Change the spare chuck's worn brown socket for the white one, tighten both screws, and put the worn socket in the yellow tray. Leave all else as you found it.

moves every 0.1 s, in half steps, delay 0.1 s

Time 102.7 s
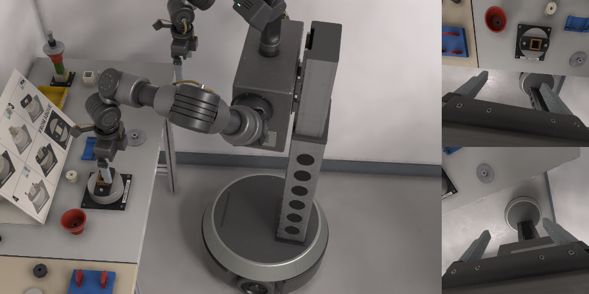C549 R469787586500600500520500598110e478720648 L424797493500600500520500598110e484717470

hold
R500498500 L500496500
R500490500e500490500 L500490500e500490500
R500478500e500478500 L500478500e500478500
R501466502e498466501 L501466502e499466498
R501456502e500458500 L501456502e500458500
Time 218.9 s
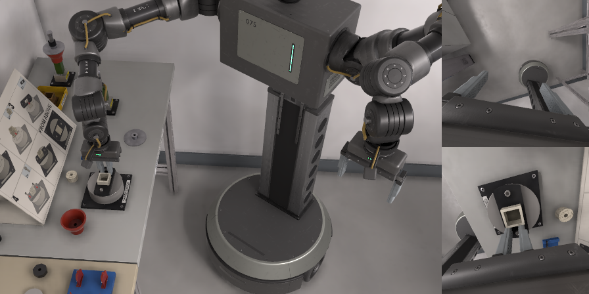C549 R409837518500600500400500506015e402741573 L579740433500600500420500560110e626660478

R489498522
R487498487
R492500462
R505502465
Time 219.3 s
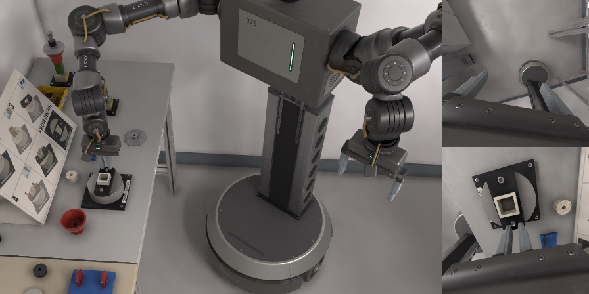C549 R407837523500600500400500506014e401741576 L580740434500600500420500560110e626660478

R516502484
R517500517
R511498538
R504498530
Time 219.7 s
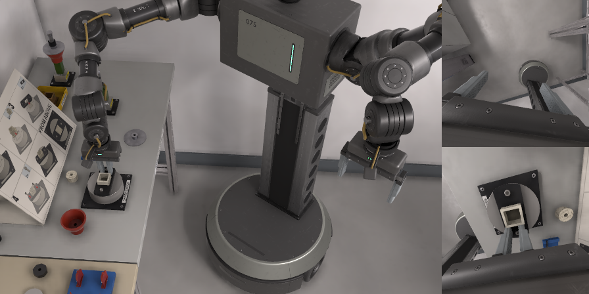C549 R409837519499600500400499506015e402742573 L579740433500600500420500560110e626660478

R499500506
R498500488 L506500501
R498500488
R498500494
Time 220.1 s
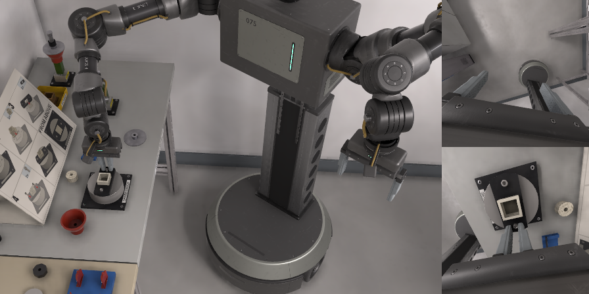C549 R408837522500600500400500506013e402742575 L580740434500600500420500560110e626660478

hold
L497498503
hold
L500500500
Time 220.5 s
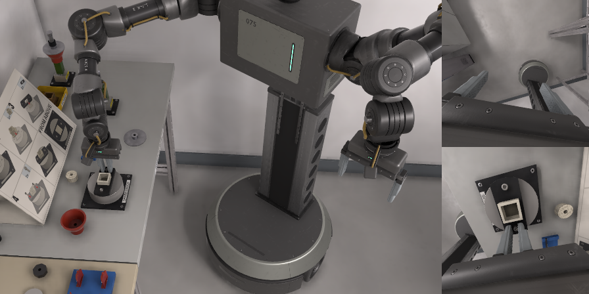C549 R408837521500600500400500506013e402742575 L580740434500600500420500560110e626660478

R503500495
R507500484e507494484
R509500492
R510500515
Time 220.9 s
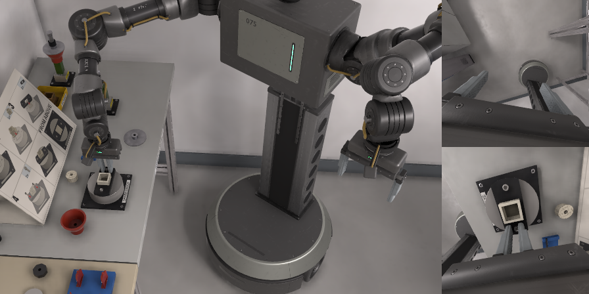C549 R408837520500600500400500506014e402742574 L579740434500600500420500560110e626660478

R504500530
R493500526 L504498502
R487498503
R488498473
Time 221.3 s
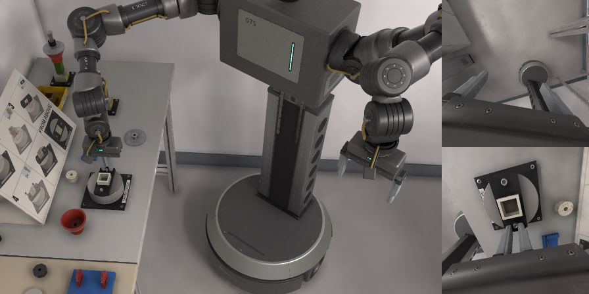C549 R408837523500600500400500506013e401741577 L579740433500600500420500560110e626660477

R499500464 L499502498
R511502473
R517502499
R514500530
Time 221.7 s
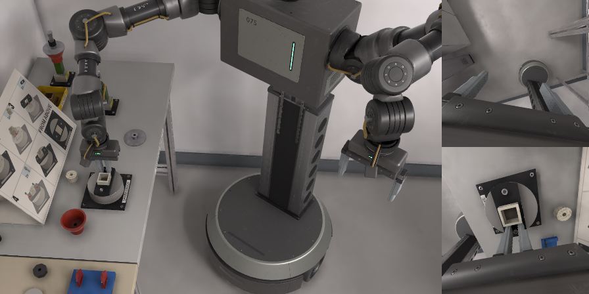C549 R408837518500600500400500506013e403741572 L580740434500600500420500560110e626660478

R507498536
R500498516
R497500500
R498498491
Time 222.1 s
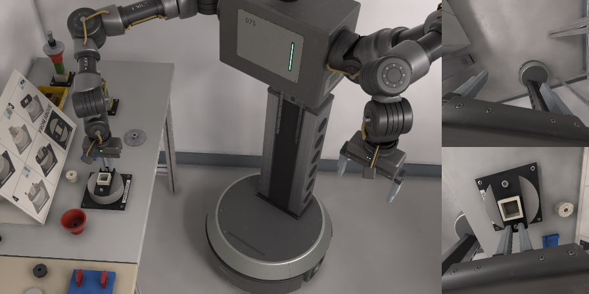C549 R409837522500600500400500506013e401741576 L579740434500600500420500560110e626660477

R498500494
hold
hold
L500498503
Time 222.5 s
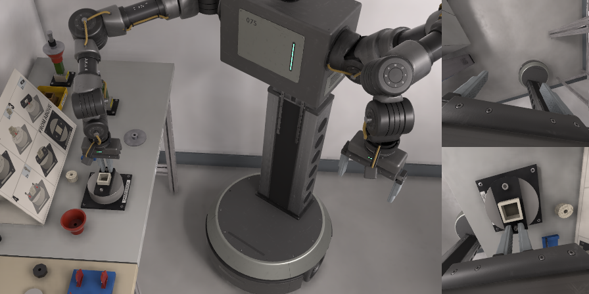C549 R408837521500600500400500506013e402742575 L580740433500600500420500560110e626660478

hold
R500488500
R500470500
R493458516500500503503
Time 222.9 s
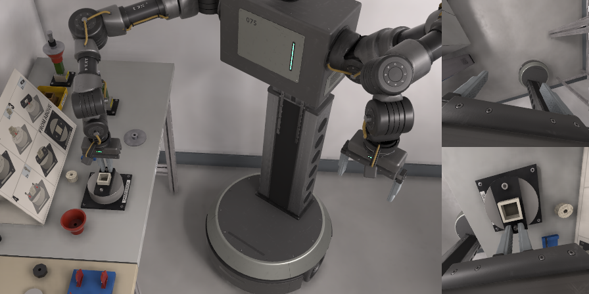C549 R408837521500600500400500506013e402741575 L580740434500600500420500560110e626660478

R483458545501500504500e482466541
R469470578501500507500
R459484604501498510500
R452494618500498513500
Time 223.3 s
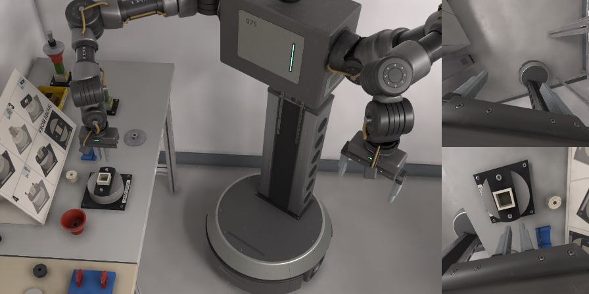C549 R405830528497600500400497506016e399736582 L580740434500600500420500560110e626660478

R450500622500500513500
R456516610502500512500
R463542590502500509500e496512576
R477556560501500507500
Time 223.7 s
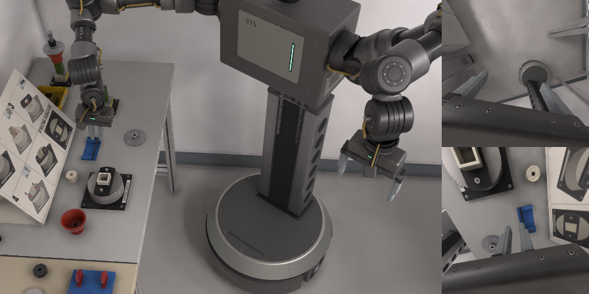C549 R396829550489599500401489506016e395735603 L579740434500600500420500560110e626660478

R487552529501500504500
R496538508
R499520498
R502508499
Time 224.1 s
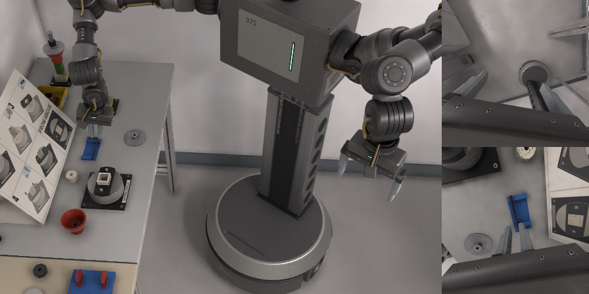C549 R393839558486599501401486505016e395739608 L579740434500600500420500560110e626660478

hold
hold
R500500500
hold
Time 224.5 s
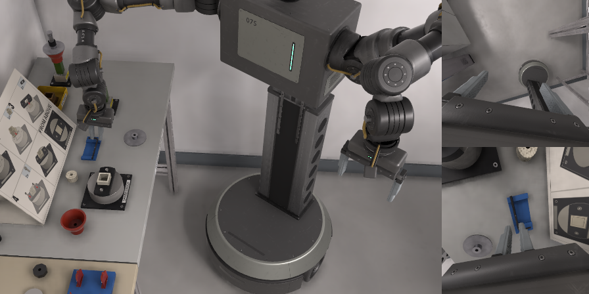C549 R394840558486599501401486505016e395740608 L580740434500600500420500560110e626660478

hold
hold
R493514501
R486530502500502500500
R484546500
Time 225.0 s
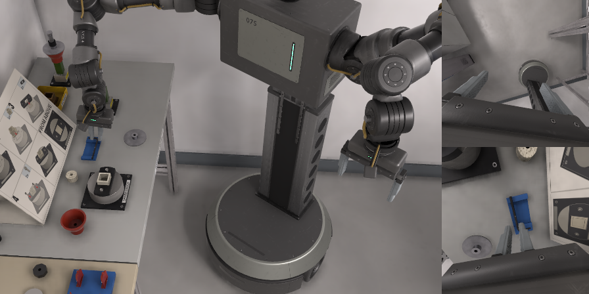C549 R393842558486599501401486505016e395740608 L580740434500600500420500560110e626660478

R490550501
R497544500
R500528500
R500514500
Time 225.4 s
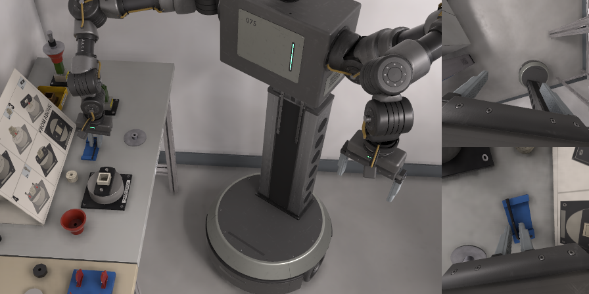C549 R391850558486599501401486506016e396745606 L579740434500600500420500560110e626660478

R500506500
R500504500
hold
hold
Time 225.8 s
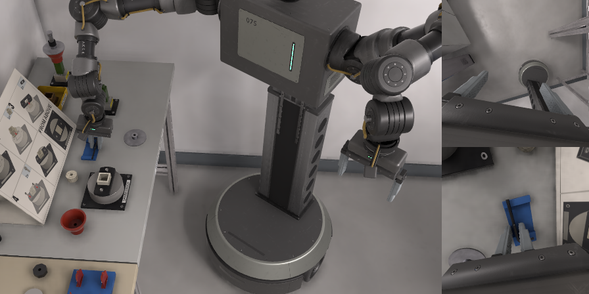C549 R391852557486599501401486506016e396746606 L580740434500600500420500560110e626660478

R500498500500500500497
hold
R500498500500500500497
R500500500500500500497
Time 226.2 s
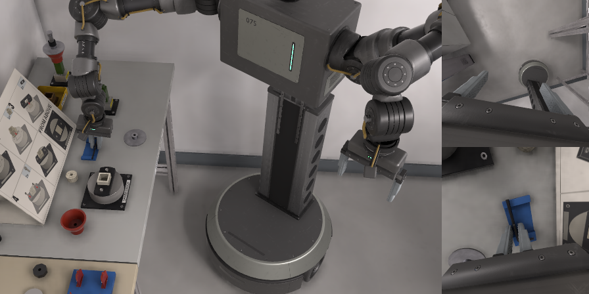C549 R391852557486599501401486506011e396746606 L580740434500600500420500560110e626660478

R500500500500500500497
hold
R500500500500500500497
hold
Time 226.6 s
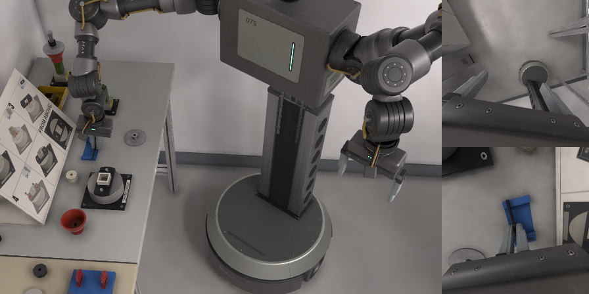C549 R391852557486599501401486506006e396746606 L579740434500600500420500560110e626660478

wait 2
R500480500
R500456500500500500506
R500420500e494454521
R503400497499500498500e494440518
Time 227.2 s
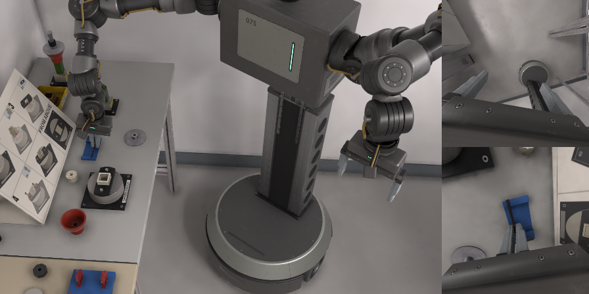C549 R391848557486599501401486506005e396745607 L579740434500600500420500560110e626660478

R515398474499500490500e496446498
R532416445500500482500e499460467
R549450412500500472500e502480431
R558480392500500466500e509496407
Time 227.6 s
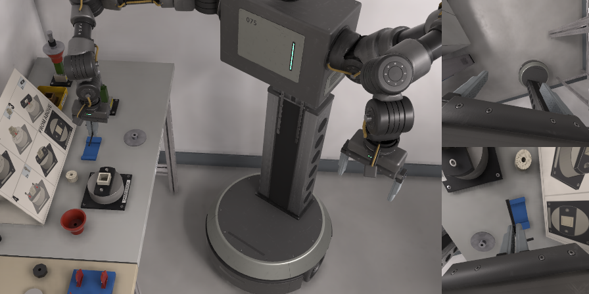C549 R394830553491600500401491506005e395735607 L580740434500600500420500560110e626660478

R563496382499500462500e515510399
R565498381496500461500e518512397
R565498384496500461500e525518396
R566496385496500461500e531518391
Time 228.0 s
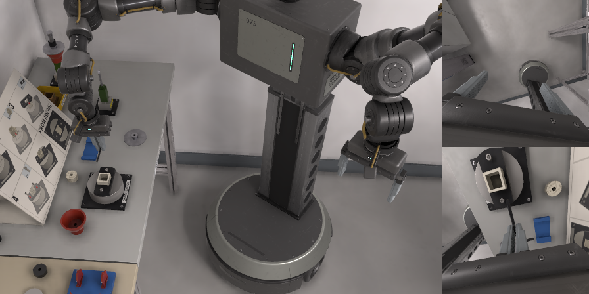C549 R405828532514599500401514506005e397736589 L579740433500600500420500560110e626660478

R566498385498500463500
R565498384496500464500
R558510395496500467500
R548524413497500471500
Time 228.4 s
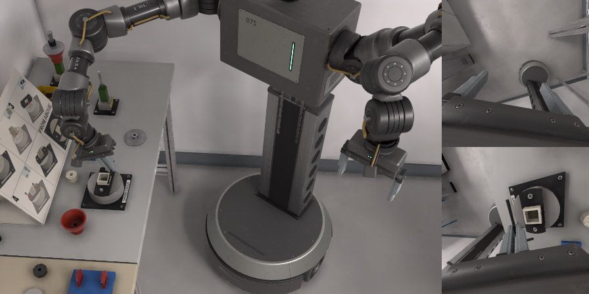C549 R417827511538592498408538506005e405739567 L579740434500600500420500560110e626660478

R520538449
R499544480
R483536498500500503500
R480522504501500510500
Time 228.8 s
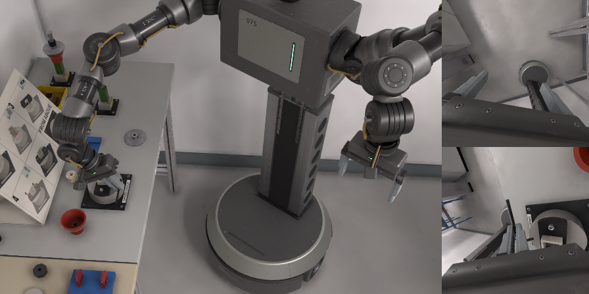C549 R423833498550587497414550505005e415746552 L580740433500600500420500560110e626660478

R478504502502500527500
R478494502503500544500
R476488499502500558500
R472490500501500561500
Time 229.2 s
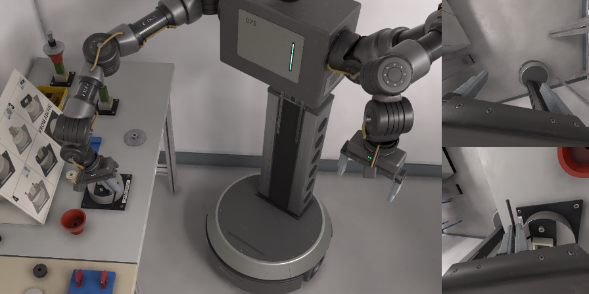C549 R419836499537593499407537505005e414745553 L579740434500600500420500560110e626660478

R474494500501500551506
R480498501502500537500
R490502501501500520500
hold
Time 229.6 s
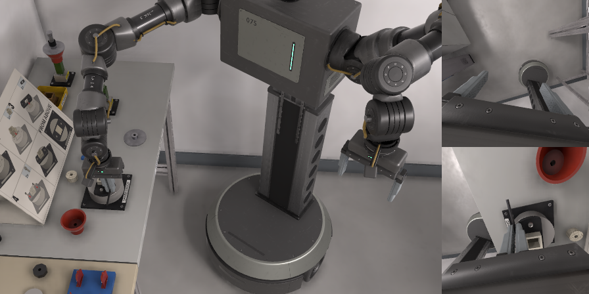C549 R414834499504600500400504506005e412741555 L580740434500600500420500560110e626660478

hold
hold
hold
hold
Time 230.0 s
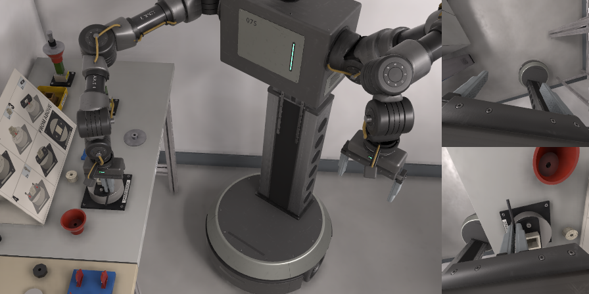C549 R414834499500600500400500506004e412741555 L580740434500600500420500560110e626660478

R501498502500500500490
R504494502
R503484500500494500500e499482498
R503472500500486500500
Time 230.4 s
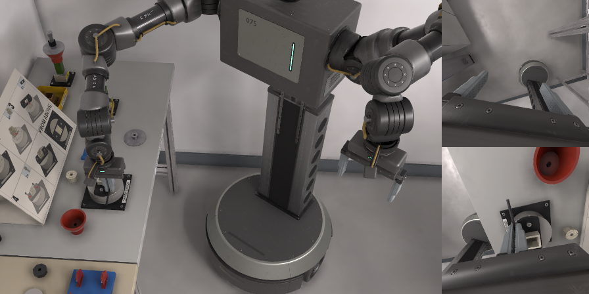C549 R414834499500600500400500506004e412741555 L580740434500600500420500560110e626660478

R500462500500464500500
R503460503502442499500
R505468509502424499500
R508482516500414500500
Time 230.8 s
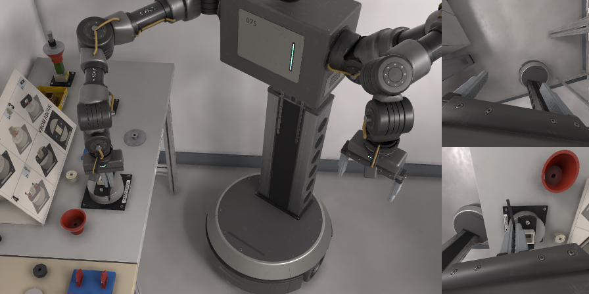C549 R415827499500600500402500479004e411735555 L580740434500600500420500560110e626660478

R512494524500410500500e490472513
R512498527500408500500
R513498528500406500500
R512500527500406500500
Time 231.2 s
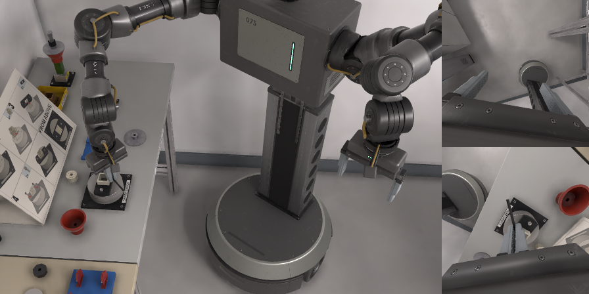C549 R417826504500600500430500428004e410730557 L579740434500600500420500560110e626660478

R513500525500410500500
R511500522500420500500
R508498516500442500500e496480508
R505500512500462500500
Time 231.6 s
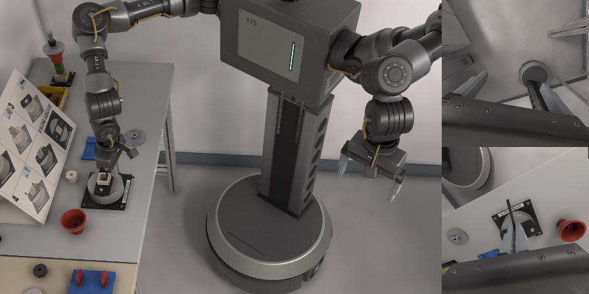C549 R419826508500600500480500402004e408726560 L580740434500600500420500560110e626660478

R504500505500480500500
R503500503500490500500
R501500502500496500500
hold
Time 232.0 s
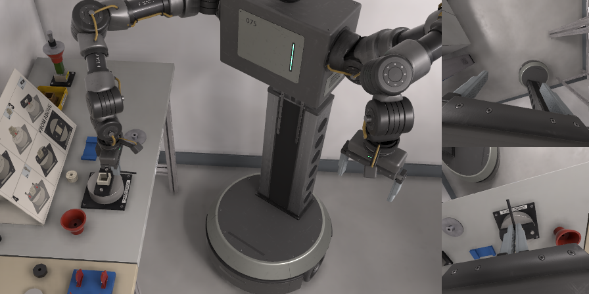C549 R420826509500600500493500400004e408725561 L580740434500600500420500560110e626660478

R500500500500498500500
hold
hold
R497498497500490500500
R492498494500478497500
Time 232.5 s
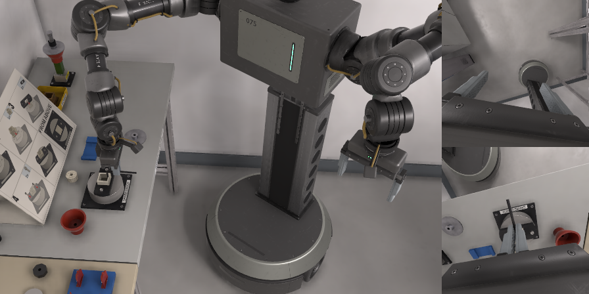C549 R420826509500600500494500400004e408725561 L580740434500600500420500560110e626660478

R487498487499462496500
R482500484498450494500
R479500481498444494500
R479500481498446494500
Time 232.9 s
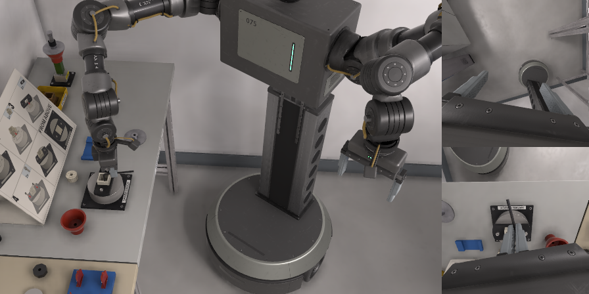C549 R417826507503600500520499402004e409724560 L580740434500600500420500560110e626660478

R484504487496458495500
R492508491497474497500e500514497
R496512498499488498500e497518503
R499510498
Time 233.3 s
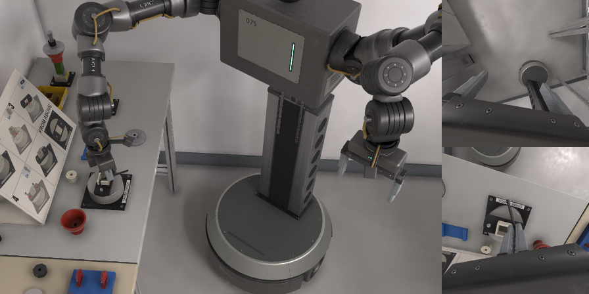C549 R414827504506600499544497410004e410724558 L580740434500600500420500560110e626660478

R500508500
R500504500
R500504500
R500504500
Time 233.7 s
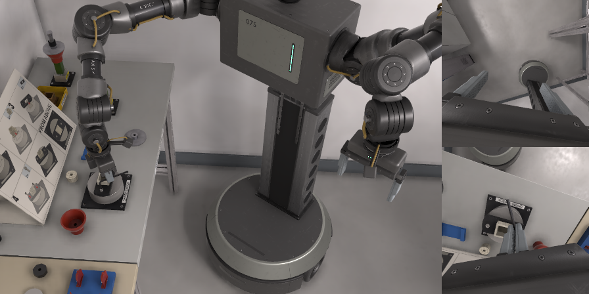C549 R414828504506600499545497411004e410727558 L580740434500600500420500560110e626660478

hold
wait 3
R501500502
R501502502
R498504501
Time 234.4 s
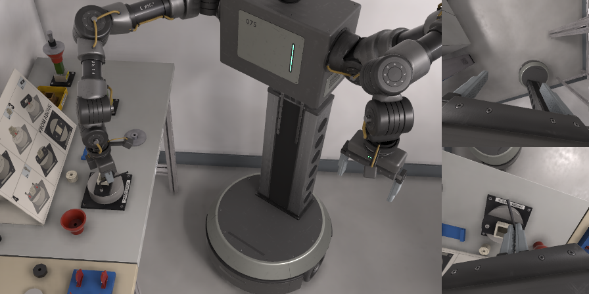C549 R414829504506600499544497410004e410727558 L580740434500600500420500560110e626660478

R498506501
R500506500
R502504499500502500500
R502504499500506500500
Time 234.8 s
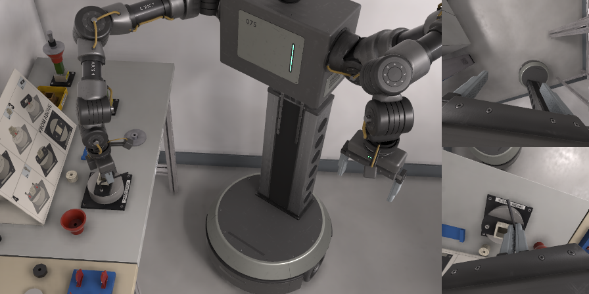C549 R414830505506600499544497410004e410728558 L579740434500600500420500560110e626660478

R503502497500514500500
R503502497500518500500
R503502495500524500500
R502502493502526499500
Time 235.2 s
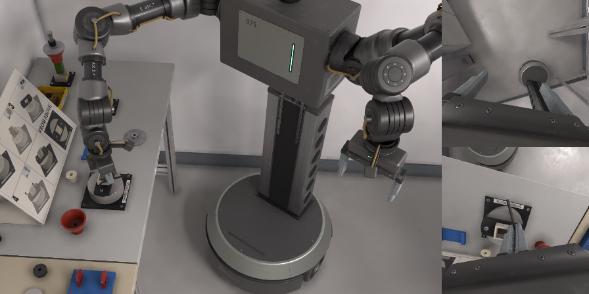C549 R414830504505600499538497407004e410728558 L580740434500600500420500560110e626660478

R504502492502530499500
R502502493499530498500
R502502493499530498500
R501502492499530498500
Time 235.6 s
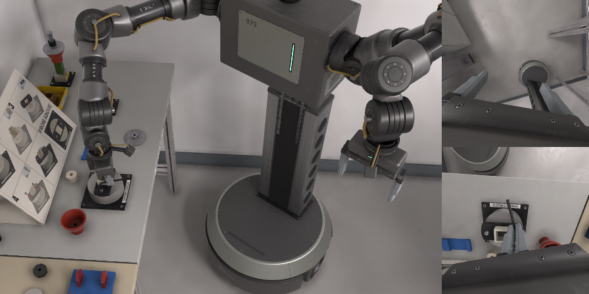C549 R415830503505600498520497402004e410730558 L580740434500600500420500560110e626660478

R501502492502530499500
R501502492500530500500
R501502492500530500500
R501502492500530500500
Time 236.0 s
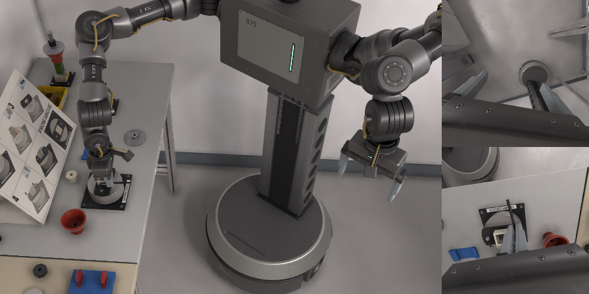C549 R415830501505600497501497400004e410731557 L580740434500600500420500560110e626660478

R498502491499530498500
R498502491499530498500
R498502491499530498500
R498502491500530500500
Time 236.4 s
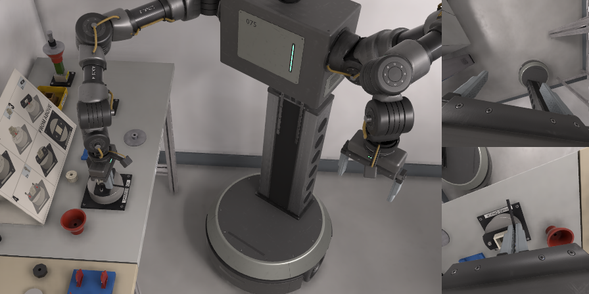C549 R415830499504600496481497402004e410733557 L580740434500600500420500560110e626660478

R498500491500530500500
R496498493500528500500
R496498493500528500500
R496498493500530500500e503500495
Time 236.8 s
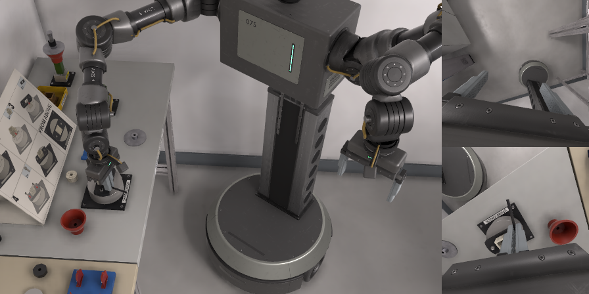C549 R414830498503600495463497407004e411735556 L579740434500600500420500560110e626660478

R495498491498534501500
R495498491498536501500
R494498492500538500500
R494500492500540500500
